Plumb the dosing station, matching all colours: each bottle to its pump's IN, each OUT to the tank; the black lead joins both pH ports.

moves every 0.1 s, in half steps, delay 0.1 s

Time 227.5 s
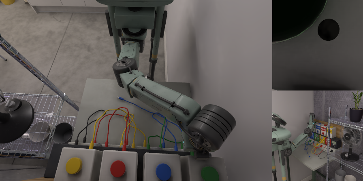C563 R546633262516598491401516502023e487617330

R501486524500506500500
R497472549500516502500
R495468581500532504500
R491474604500546504500e431472528
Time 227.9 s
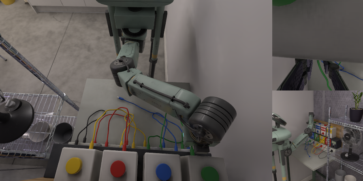C563 R545630270514599490402515510022e481615332

R472482608502554504500e421470535
R451488598504554504500e420474539
R438494573504546502500e428482536
R434502554504540502500e436490535
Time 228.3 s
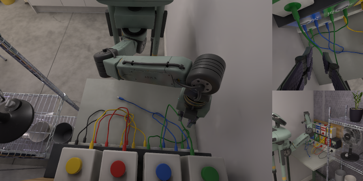C563 R538626291507599486412513546022e464609340

R422510555504546504500e428492542
R408516563506552503500e418492555
R401520567506556503500
R401524565506556503500
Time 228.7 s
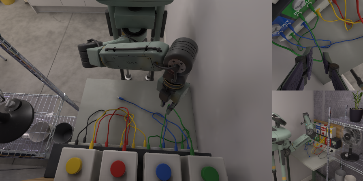C563 R523628302502599487430511570022e451608348

R403522565506556503500
R408518563506552501500
R418512557506546501500
R427512550504542502500e453498570
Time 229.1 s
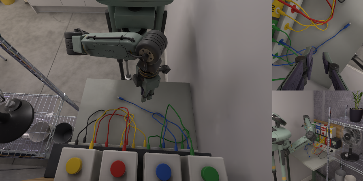C563 R503633316495599490463507592022e434608363

R423528553506548501500e450504578
R418550555506554501500e445516585
R421570553506556499500e447526584
R429586548506556499500
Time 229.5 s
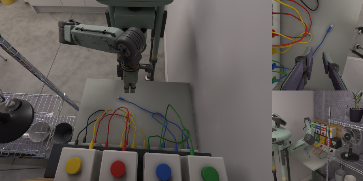C563 R487639327492600495496504600022e423610380

R438594543506554499500
R450600536506548499500
R466608524504528500500
R483610512
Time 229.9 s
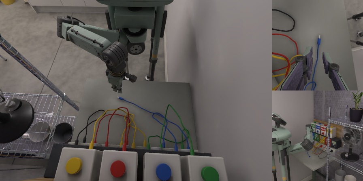C563 R473659336493600502536500593022e414618396

R492598505
R498574502
R500536500498500500500
hold
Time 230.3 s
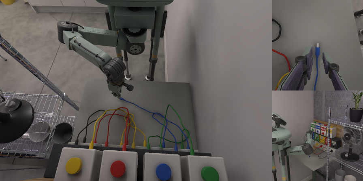C563 R471680338493600504539500592022e410627398

R500500500
hold
R504504498
R515522492
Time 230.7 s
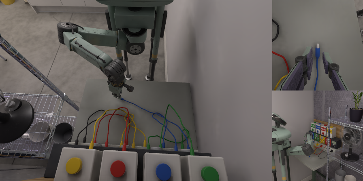C563 R471681338493600503539500592022e409628398

R527542489e506500467
R525548491
R515544494
R506536497
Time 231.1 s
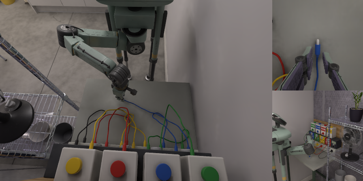C563 R475689336492600503539500592022e410628393

R502526500
hold
R500504500
hold
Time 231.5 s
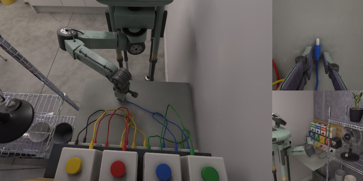C563 R476694336493600503539500592022e410630391

R500502500502500500478
hold
hold
hold
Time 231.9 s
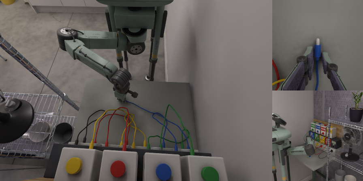C563 R476694336493600503540500592013e410630391

hold
hold
hold
hold
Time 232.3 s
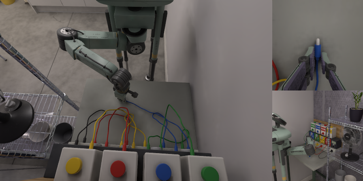C563 R476694336493600503539500592013e410630391

hold
hold
R500472498
R500440498
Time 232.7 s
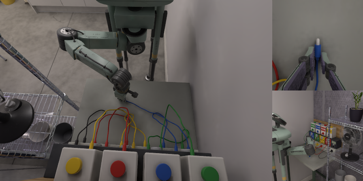C563 R476694336493600504539500592012e410630391

R502406498
R504388498
R504376496e523446504
R506378495e524446501
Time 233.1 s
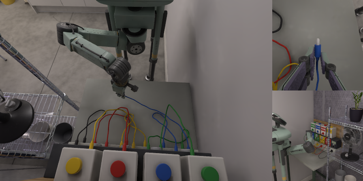C563 R476673336493600503539500592012e412624392

R511382489500496500500e526454485
R516392482500488500500e526470463
R521418473500474500500
R525442469500462500500
